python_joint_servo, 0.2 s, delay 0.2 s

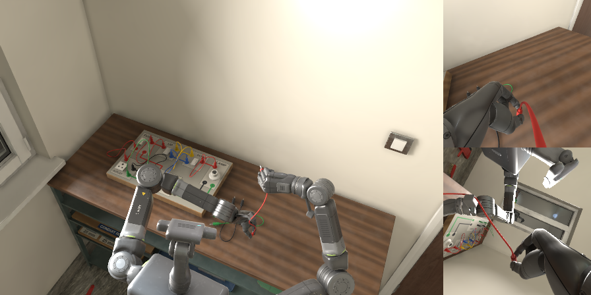R joints 113 42 -48 86 134 -72 -100, 487 -95 1262, 65 69 -32, -73 68 0, 1, tips 13 35 125, 16 58 126, 6 45 63, -10 43 56, -22 42 51. L joints 119 19 -100 110 75 -60 103, 461 -89 902, -19 -38 -91, -98 9 16, 1, tips 14 -34 123, 17 -56 126, 6 -44 63, -10 -42 56, -22 -42 51. Torso joints 168. Base. Camera -386 -350 2364, 61 29 -74, 45 -89 2
right.servo_j([1.974, 0.741, -0.831, 1.504, 2.339, -1.250, -1.750])
right.gripper.move(0.001)
right.move_thumb(0.013, 0.035, 0.125)
right.move_index(0.016, 0.058, 0.126)
right.move_middle(0.006, 0.045, 0.063)
right.move_ring(-0.010, 0.043, 0.056)
right.move_little(-0.022, 0.042, 0.051)
left.servo_j([2.079, 0.324, -1.741, 1.916, 1.313, -1.050, 1.801])
left.gripper.move(0.001)
left.move_thumb(0.014, -0.034, 0.123)
left.move_index(0.017, -0.056, 0.126)
left.move_middle(0.006, -0.044, 0.063)
left.move_ring(-0.010, -0.042, 0.056)
left.move_little(-0.022, -0.042, 0.051)
torso.move(0.168)
base.move(0.000, 0.000, 0.000)

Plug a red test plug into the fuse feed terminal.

right.servo_j([2.122, 0.761, -0.982, 1.494, 2.227, -1.314, -1.484])
right.gripper.move(0.000)
right.move_thumb(0.014, 0.044, 0.123)
right.move_index(0.017, 0.049, 0.124)
right.move_middle(0.006, 0.045, 0.064)
right.move_ring(-0.010, 0.043, 0.057)
right.move_little(-0.022, 0.041, 0.052)
left.servo_j([2.149, 0.379, -1.695, 1.944, 1.365, -1.124, 1.865])
left.gripper.move(0.000)
left.move_thumb(0.018, -0.039, 0.123)
left.move_index(0.017, -0.050, 0.123)
left.move_middle(0.006, -0.045, 0.063)
left.move_ring(-0.010, -0.043, 0.057)
left.move_little(-0.021, -0.042, 0.051)
